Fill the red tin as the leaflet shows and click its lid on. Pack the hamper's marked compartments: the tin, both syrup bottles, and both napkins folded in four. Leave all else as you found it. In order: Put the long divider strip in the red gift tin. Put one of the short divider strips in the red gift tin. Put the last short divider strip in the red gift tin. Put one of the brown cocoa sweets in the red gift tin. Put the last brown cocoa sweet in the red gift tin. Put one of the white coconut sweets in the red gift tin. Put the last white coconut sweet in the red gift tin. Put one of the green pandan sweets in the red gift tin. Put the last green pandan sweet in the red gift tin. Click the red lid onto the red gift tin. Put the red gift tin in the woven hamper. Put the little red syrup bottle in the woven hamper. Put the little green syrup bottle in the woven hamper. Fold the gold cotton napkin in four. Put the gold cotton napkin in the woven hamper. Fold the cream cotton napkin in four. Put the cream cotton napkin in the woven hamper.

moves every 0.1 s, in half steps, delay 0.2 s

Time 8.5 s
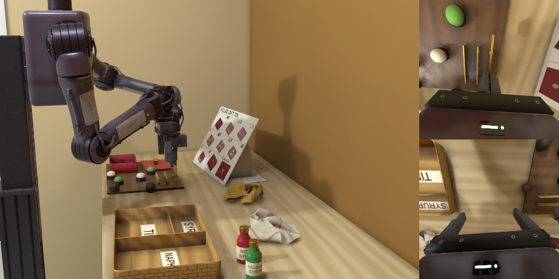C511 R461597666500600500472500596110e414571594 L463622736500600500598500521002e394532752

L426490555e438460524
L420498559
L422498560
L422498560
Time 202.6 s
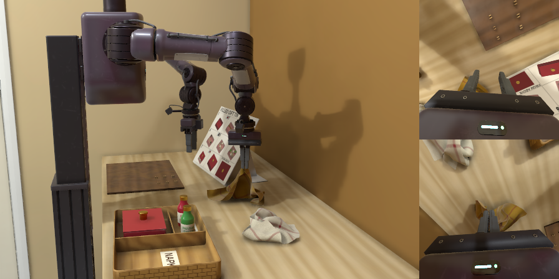C511 R530605657500600500402500520002e518504591 L483602712500600500529500596045e447501767

L533532433500470500500
L533532433500470500500e570528447
L532534434500470500500e564526445
L528536437501472498500
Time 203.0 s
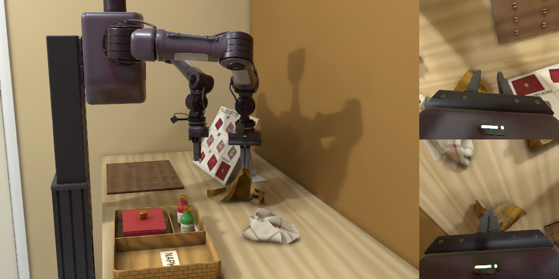C511 R530605657500600500402500520002e518504591 L490610698500600500507500600037e466508756

L524544443500476497500
L518552454498480499500
L511548471500486500500
L503538485500492500500
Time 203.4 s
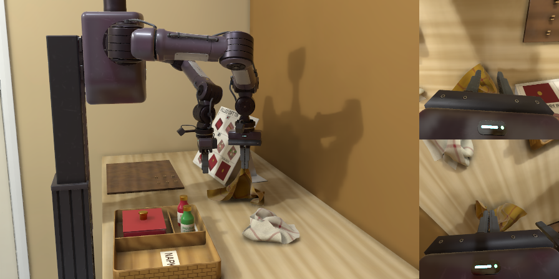C511 R530605657500600500402500520002e518503591 L497619685500600501487499599037e475516745

L499520494
hold
hold
hold
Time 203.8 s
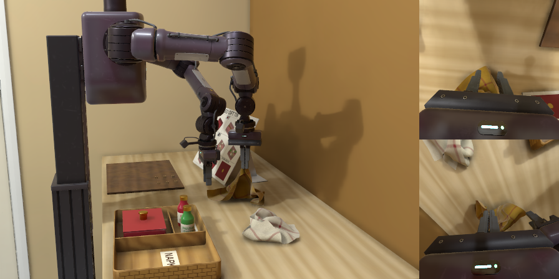C511 R530605657500600500402500519002e518503591 L498626682500600500482499598037e476520742

hold
L500498497
hold
hold
hold
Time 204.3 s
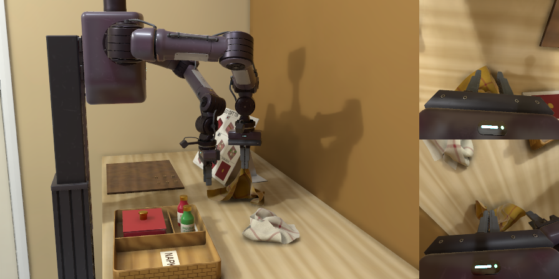C511 R530605657500600500402500520002e518503591 L498626682500600500482500598037e476520742

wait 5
L500514500
L500530500
L500536500
L501536498e505514486
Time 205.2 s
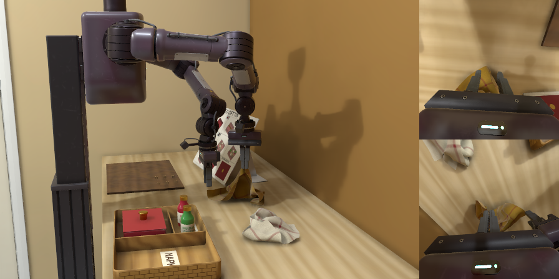C511 R530605657500600500402500520002e518503591 L498629682500600500482500598037e476521742

L498536499e505514486
L500532500e501516488
L500518500e500510493
hold
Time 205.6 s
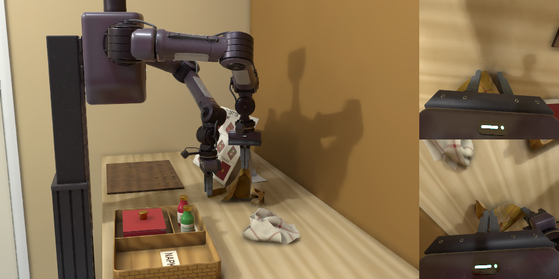C511 R530605657500600500402500520002e518504591 L499638683500600500482499598037e476525739

hold
L498498499
L498500499500498500496
hold
L498498499
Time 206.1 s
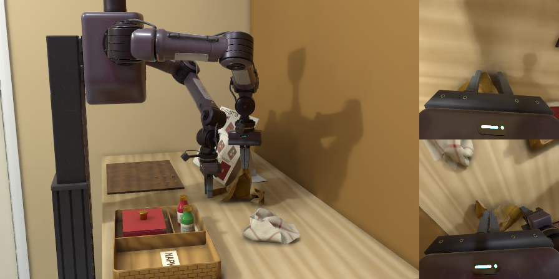C511 R530605657500600500402500520002e518504591 L499638683500600500482500598037e476526738

L498498499501500498496
L498498499
L497498498500502500496
hold
